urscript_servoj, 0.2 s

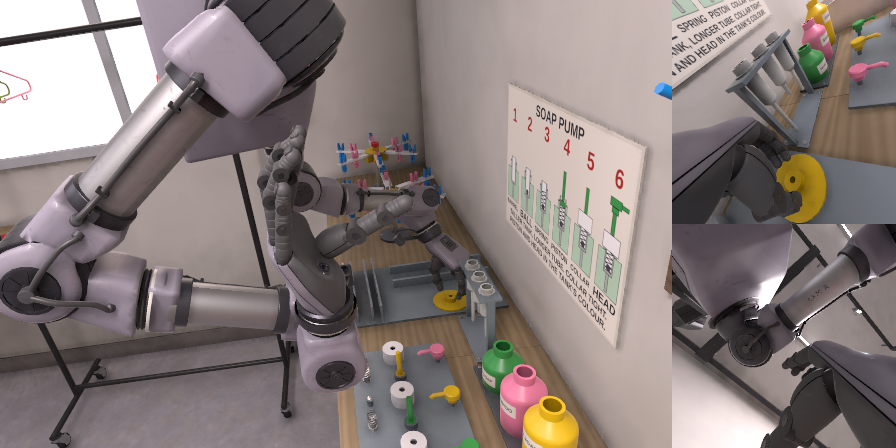R joints -60 -4 128 7 109 -10, 70 -301 593, 60 -28 75, -75 12 65, 96, tips 15 -12 123, 26 105 124, 5 106 125, -16 106 122, -40 102 103. L joints 2 4 73 41 -59 -73, 406 213 44, 0 0 -100, -55 84 0, 39, tips 15 -20 124, 23 -74 125, 5 -74 125, -11 -40 66, -27 -38 60. Torso joints 705. Base. Camera -25 -702 747, 17 88 -44, 96 -25 -14
servoj([-1.0455, -0.0646, 2.2379, 0.1267, 1.9093, -0.1785]) # right
rq_move(0) # right
set_thumb([0.015, -0.012, 0.123]) # right
set_index([0.026, 0.105, 0.124]) # right
set_middle([0.005, 0.106, 0.125]) # right
set_ring([-0.016, 0.106, 0.122]) # right
set_little([-0.040, 0.102, 0.103]) # right
servoj([0.0365, 0.0754, 1.2658, 0.7140, -1.0280, -1.2787]) # left
rq_move(150) # left
set_thumb([0.015, -0.020, 0.124]) # left
set_index([0.023, -0.074, 0.125]) # left
set_middle([0.005, -0.074, 0.125]) # left
set_ring([-0.011, -0.040, 0.066]) # left
set_little([-0.027, -0.038, 0.060]) # left
set_torso([0.705])
set_base([0.000, 0.000, 0.0000])

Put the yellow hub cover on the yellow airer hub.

servoj([0.0397, 0.0755, 1.2523, 0.7177, -1.0203, -1.2863]) # left
set_index([0.023, -0.073, 0.125]) # left
set_middle([0.005, -0.073, 0.125]) # left
set_little([-0.027, -0.038, 0.059]) # left
set_base([0.000, 0.000, 0.0003])
